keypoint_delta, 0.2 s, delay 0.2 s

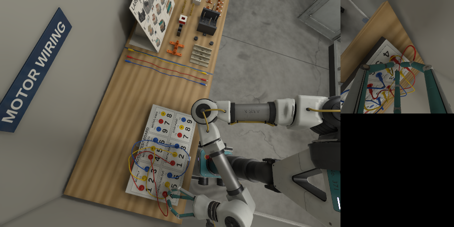R 92 745 -198, -63 78 2, -78 -63 2, 22, tips 0 -17 200, 15 9 199, -15 9 199. Base. Camera 847, 11 96 24, 99 -12 0

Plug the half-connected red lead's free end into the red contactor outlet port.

R501510491499499507500499512t500500500i500500500m500500500 B500500500
